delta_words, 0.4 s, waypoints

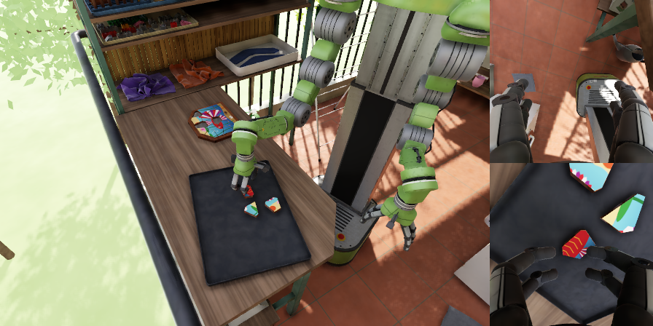R -4 833 701, 0 100 1, -39 1 -92, 41, tips 19 -28 130, 18 28 131, -18 28 130, -18 -29 130. L 463 833 499, 0 100 0, -73 0 68, 126, tips 18 74 147, 18 -74 147, -18 -74 147, -18 74 147. Base. Camera 872, -1 72 70, 100 1 0

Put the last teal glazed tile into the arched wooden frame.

R right 24 down 9 near 102 tipnear 1 cw 1 open 1t500501500i500500500m500500500 L right 0 tipaway 0 B500500500
